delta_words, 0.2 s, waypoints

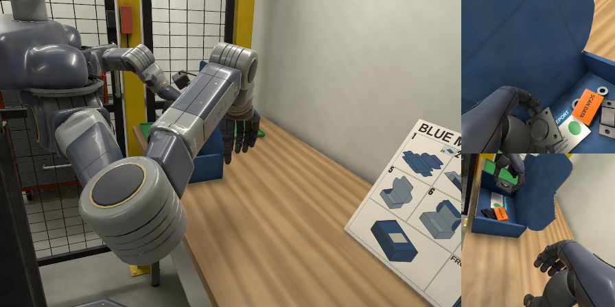R 16 297 682, 0 100 0, 20 0 98, 46, tips 14 17 124, 21 78 125, 4 77 125, -13 77 122, -27 80 109. L -143 365 1011, 0 100 0, -97 0 -24, 53, tips 15 -11 124, 24 -78 126, 6 -79 125, -10 -43 56, -22 -42 51. Base. Camera 1321, 2 40 91, 100 -6 0

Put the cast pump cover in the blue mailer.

R left 1 close 1t500500500i500500500m499500500l500500500 L right 3 down 43 near 7 tipaway 0 close 14t501484499i500508499m500507499r500500500l500500500 B500500500
